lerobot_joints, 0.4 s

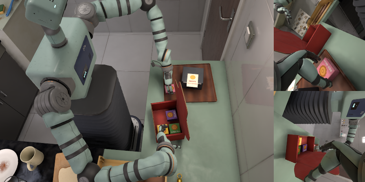R joints 29 48 -9 91 136 -106 -87, 476 -250 1016, 52 43 -74, -64 77 0, 81, tips 13 -10 103, 18 89 104, 3 90 105. L joints 84 46 -122 94 62 -1 9, 453 117 843, 17 3 -99, -19 98 0, 67, tips 13 0 104, 18 -78 106, 3 -79 105. Torso joints 326. Base. Camera 472 -558 1873, -17 52 -84, 98 13 -12
{"right_j1.pos": 29.4, "right_j2.pos": 48.3, "right_j3.pos": -8.8, "right_j4.pos": 91.0, "right_j5.pos": 136.0, "right_j6.pos": -105.8, "right_j7.pos": -87.0, "right_grip.pos": 100, "right_thumb_x.pos": 12.6, "right_thumb_y.pos": -10.4, "right_thumb_z.pos": 103.3, "right_index_x.pos": 17.8, "right_index_y.pos": 89.0, "right_index_z.pos": 104.3, "right_middle_x.pos": 3.4, "right_middle_y.pos": 89.6, "right_middle_z.pos": 105.3, "left_j1.pos": 84.1, "left_j2.pos": 45.5, "left_j3.pos": -121.6, "left_j4.pos": 94.2, "left_j5.pos": 61.9, "left_j6.pos": -1.3, "left_j7.pos": 9.1, "left_grip.pos": 83, "left_thumb_x.pos": 12.8, "left_thumb_y.pos": 0.4, "left_thumb_z.pos": 104.3, "left_index_x.pos": 18.0, "left_index_y.pos": -78.4, "left_index_z.pos": 105.7, "left_middle_x.pos": 3.3, "left_middle_y.pos": -79.1, "left_middle_z.pos": 104.8, "t1.pos": 326.3, "forward.pos": 0.0, "left.pos": 0.0, "turn_left.pos": 0.0}

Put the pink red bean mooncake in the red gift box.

{"right_j1.pos": 29.4, "right_j2.pos": 48.3, "right_j3.pos": -8.8, "right_j4.pos": 91.1, "right_j5.pos": 136.0, "right_j6.pos": -105.8, "right_j7.pos": -87.0, "right_grip.pos": 100, "right_thumb_x.pos": 12.6, "right_thumb_y.pos": -10.3, "right_thumb_z.pos": 103.3, "right_index_x.pos": 17.8, "right_index_y.pos": 89.0, "right_index_z.pos": 104.3, "right_middle_x.pos": 3.4, "right_middle_y.pos": 89.6, "right_middle_z.pos": 105.3, "left_j1.pos": 80.7, "left_j2.pos": 44.5, "left_j3.pos": -119.8, "left_j4.pos": 91.6, "left_j5.pos": 61.0, "left_j6.pos": -1.7, "left_j7.pos": 8.6, "left_grip.pos": 83, "left_thumb_x.pos": 12.8, "left_thumb_y.pos": 0.5, "left_thumb_z.pos": 104.3, "left_index_x.pos": 17.9, "left_index_y.pos": -77.8, "left_index_z.pos": 105.6, "left_middle_x.pos": 3.3, "left_middle_y.pos": -78.8, "left_middle_z.pos": 104.8, "t1.pos": 326.3, "forward.pos": 0.0, "left.pos": 0.1, "turn_left.pos": 0.0}
